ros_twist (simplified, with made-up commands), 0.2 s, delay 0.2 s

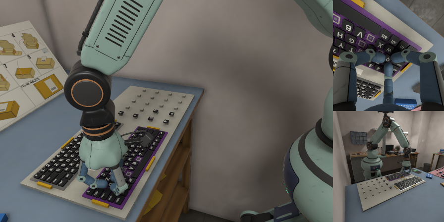R 435 212 16, 0 0 -100, -3 100 0, 14, tips 0 -16 132, 13 7 132, -12 7 133. Base. Camera 180 513 435, 31 -80 -52, -94 -35 -2

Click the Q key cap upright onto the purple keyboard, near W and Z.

twist: {linear: {x: 0.000, y: 0.000, z: 0.000}, angular: {x: 0.00, y: 0.00, z: 0.00}}
gripper: {position: 0.026}
thumb: {thumb_x: 0.000, thumb_y: 0.000, thumb_z: 0.000}
index: {index_x: 0.000, index_y: 0.000, index_z: 0.000}
middle: {middle_x: 0.000, middle_y: 0.000, middle_z: 0.000}
cmd_vel: {linear: {x: 0.000, y: 0.000}, angular: {z: 0.00}}
